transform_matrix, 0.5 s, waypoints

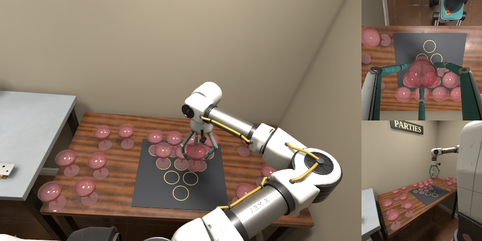R 518 -329 973, 0 0 -100, 50 86 0, 75, tips 0 -43 199, 39 22 200, -37 22 200. Base. Camera -76 -215 1733, 71 -4 -70, 1 -100 7
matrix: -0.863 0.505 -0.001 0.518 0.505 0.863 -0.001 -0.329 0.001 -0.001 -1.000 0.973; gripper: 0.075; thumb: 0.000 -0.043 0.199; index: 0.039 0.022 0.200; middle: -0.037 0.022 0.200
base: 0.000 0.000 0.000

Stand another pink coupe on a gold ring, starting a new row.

matrix: -0.863 0.504 0.000 0.519 0.504 0.863 0.000 -0.328 0.000 0.000 -1.000 0.875; gripper: 0.060; thumb: 0.000 -0.040 0.198; index: 0.033 0.019 0.199; middle: -0.033 0.019 0.199
